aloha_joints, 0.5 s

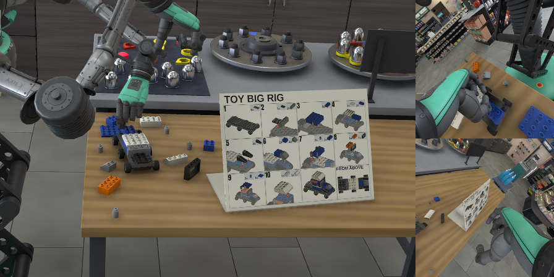R joints 79 39 -42 108 63 -101 35, 500 -131 416, 0 0 -100, 96 29 0, 36, tips 15 12 112, 15 82 114, 6 43 74, -10 40 66, -21 39 59. L joints 85 58 -108 94 129 -63 -91, 391 193 83, -10 -4 -99, 33 94 -7, 0, tips 18 -35 107, 19 -54 108, 7 -44 69, -10 -41 62, -21 -40 56. Torso joints 302. Base. Camera 344 -1588 969, 14 88 -46, 99 -12 8
[1.491, 1.006, -1.882, 1.633, 2.252, -1.105, -1.582, 0.00, 0.018, -0.035, 0.107, 0.019, -0.054, 0.108, 0.007, -0.044, 0.069, -0.010, -0.041, 0.062, -0.021, -0.040, 0.056, 1.373, 0.681, -0.734, 1.887, 1.101, -1.764, 0.612, 0.38, 0.015, 0.012, 0.112, 0.015, 0.082, 0.114, 0.006, 0.043, 0.074, -0.010, 0.040, 0.066, -0.021, 0.039, 0.059, 0.302, 0.000, 0.000, 0.000]

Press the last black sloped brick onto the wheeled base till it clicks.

[1.448, 0.976, -1.877, 1.591, 2.249, -1.097, -1.632, 0.00, 0.018, -0.038, 0.106, 0.020, -0.052, 0.106, 0.006, -0.043, 0.070, -0.010, -0.041, 0.062, -0.021, -0.040, 0.056, 1.373, 0.682, -0.734, 1.888, 1.101, -1.764, 0.612, 0.38, 0.015, 0.011, 0.112, 0.015, 0.082, 0.113, 0.006, 0.043, 0.074, -0.010, 0.041, 0.066, -0.021, 0.039, 0.059, 0.302, 0.000, 0.000, 0.000]
